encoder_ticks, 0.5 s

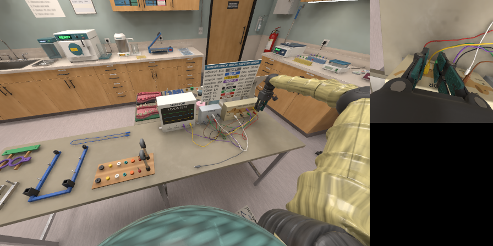R joints 117 65 41 61 -69 -73 -10, 752 -833 933, 2 -1 -100, 3 100 -1, 22. Torso joints 660. Base. Head -16 42. Camera 133 -43 1516, 71 -20 -67, -28 -96 -1
3374,2790,2513,2738,1266,1216,1930,22,660,0,0,2048,1865,2525

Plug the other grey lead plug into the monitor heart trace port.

3509,2918,2505,3028,1121,1168,1955,59,659,0,0,2048,1867,2525
